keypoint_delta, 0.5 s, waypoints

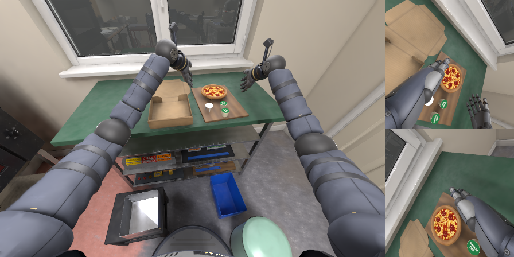R 206 300 657, -80 37 47, 60 55 58, 30, tips 55 104 75, 27 143 97, 5 154 102, -18 145 97, -40 123 85. L 52 242 604, 92 29 27, 40 -65 -65, 29, tips 56 -104 74, 27 -144 96, 4 -153 102, -18 -145 98, -39 -120 89. Base. Head 0 46. Camera 443, 0 72 70, 100 0 0

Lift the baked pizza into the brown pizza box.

R446499520496503486487498485t500501500i500500500m499500500r500500500l500499500 L494500500502496499498502504t500500500i500500500m500500500r500500500l499498497 B500500463
